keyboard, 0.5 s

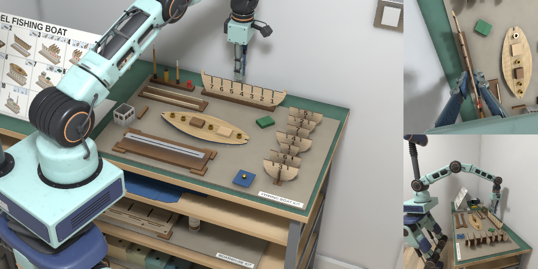R 119 1091 1616, 0 100 0, -36 0 -93, 16. Camera 2017, 0 64 77, 100 0 0

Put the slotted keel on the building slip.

> d1 f6 e1
